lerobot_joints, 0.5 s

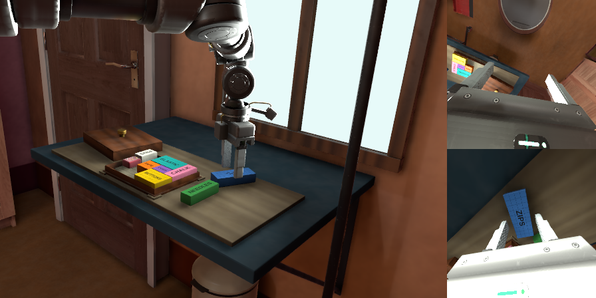R joints 92 42 -116 66 -68 11 -23, 593 -450 49, 0 0 -100, -65 -76 0, 57. L joints 129 7 -85 128 -71 36 -141, 315 34 338, 0 0 -100, 0 100 0, 110. Torso joints 687. Camera -203 -779 407, 86 38 -34, 42 -90 5
{"right_j1.pos": 92.4, "right_j2.pos": 41.7, "right_j3.pos": -115.6, "right_j4.pos": 66.5, "right_j5.pos": -68.2, "right_j6.pos": 11.0, "right_j7.pos": -23.3, "right_grip.pos": 51, "left_j1.pos": 128.7, "left_j2.pos": 7.2, "left_j3.pos": -84.6, "left_j4.pos": 128.0, "left_j5.pos": -71.1, "left_j6.pos": 35.6, "left_j7.pos": -141.1, "left_grip.pos": 100, "t1.pos": 686.6}

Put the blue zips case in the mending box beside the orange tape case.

{"right_j1.pos": 91.5, "right_j2.pos": 41.4, "right_j3.pos": -115.7, "right_j4.pos": 65.7, "right_j5.pos": -67.6, "right_j6.pos": 10.8, "right_j7.pos": -23.3, "right_grip.pos": 51, "left_j1.pos": 128.7, "left_j2.pos": 7.1, "left_j3.pos": -84.6, "left_j4.pos": 128.0, "left_j5.pos": -71.1, "left_j6.pos": 35.6, "left_j7.pos": -141.1, "left_grip.pos": 100, "t1.pos": 686.6}
